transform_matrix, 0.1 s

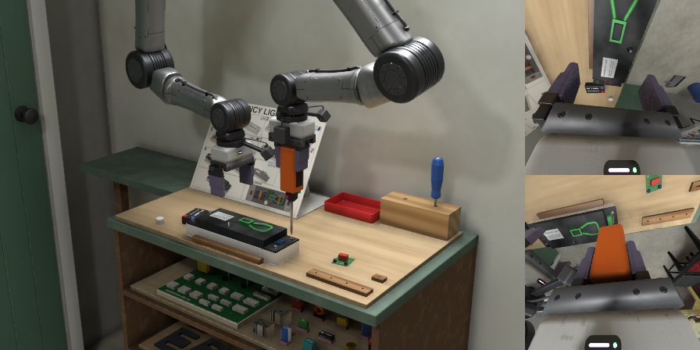R 120 -157 241, 0 0 -100, 17 -98 0, 42. L 65 -3 161, 0 0 -100, -99 -17 0, 94. Base. Camera -922 -1266 737, 62 72 -33, 76 -65 -1
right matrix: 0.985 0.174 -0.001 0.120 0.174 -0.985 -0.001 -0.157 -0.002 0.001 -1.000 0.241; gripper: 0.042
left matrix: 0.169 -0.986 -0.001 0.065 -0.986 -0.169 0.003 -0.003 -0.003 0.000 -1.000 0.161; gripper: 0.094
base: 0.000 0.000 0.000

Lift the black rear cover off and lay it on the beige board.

right matrix: 0.985 0.174 -0.001 0.120 0.174 -0.985 -0.001 -0.157 -0.001 0.001 -1.000 0.239; gripper: 0.032
left matrix: 0.170 -0.986 -0.001 0.065 -0.986 -0.170 0.003 -0.004 -0.003 0.000 -1.000 0.161
